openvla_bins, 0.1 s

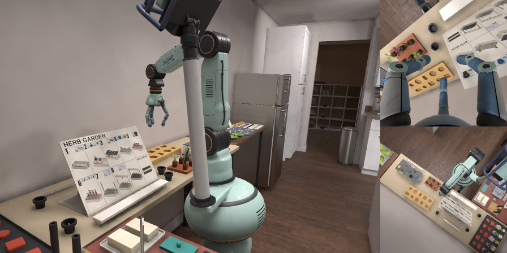R -175 -17 1220, -4 98 20, -100 -4 2, 60, tips 0 -38 147, 33 19 147, -33 19 146. Base. Camera 517, 3 -98 -19

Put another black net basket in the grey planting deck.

122 122 119 128 128 128 108 128 128 128 128 128 128 128 128 128 128 128 128
